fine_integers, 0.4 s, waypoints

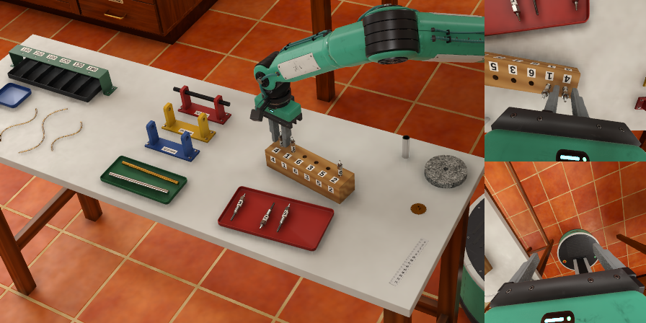R 491 97 267, 0 0 -100, 0 -100 0, 110. L 524 596 77, 0 1 -100, 100 -2 -1, 24. Camera -501 1694 1398, 54 -50 -68, -75 -65 -12
49139,9730,26690,31397,3,-29,11000,52372,59630,7703,-22407,-21876,-47,2441

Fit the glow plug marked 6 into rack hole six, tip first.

49166,9729,26672,31408,1,-15,11000,50277,59620,13115,-22407,-21868,-48,2441
